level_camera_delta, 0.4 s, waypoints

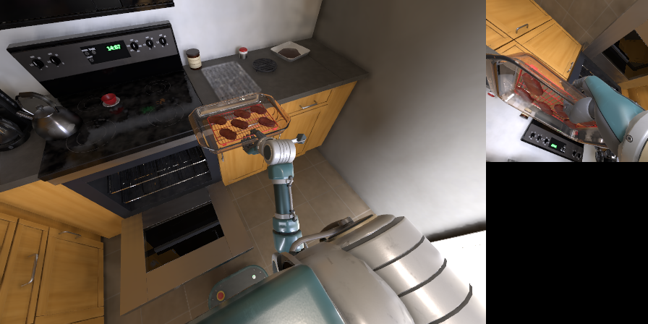R 31 490 490, -42 -2 91, -1 100 2, 12, tips 18 54 115, 21 82 125, 4 81 125, -12 81 122, -28 81 109. Base. Head -25 55. Camera 1551, 0 82 57, 100 0 0

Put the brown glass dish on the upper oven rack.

R499495500503500503488t501509495i499475495m500486497r500494499l500497500 B505622501 E500500
